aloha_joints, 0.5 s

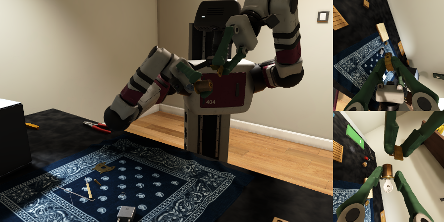R joints 51 51 130 -149 83 -14, 531 -197 286, 99 12 -1, 8 -61 79, 30. L joints 100 2 59 -141 97 84, 524 -144 328, 49 -60 -63, 32 -55 77, 15. Torso joints 514. Camera 1160 -352 427, -95 12 -30, 12 99 -1
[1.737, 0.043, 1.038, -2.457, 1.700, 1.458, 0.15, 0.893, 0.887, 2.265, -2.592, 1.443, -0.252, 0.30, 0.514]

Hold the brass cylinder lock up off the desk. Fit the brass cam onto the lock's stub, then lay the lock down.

[1.731, 0.032, 1.043, -2.467, 1.696, 1.459, 0.00, 0.896, 0.887, 2.266, -2.595, 1.434, -0.251, 0.00, 0.514]
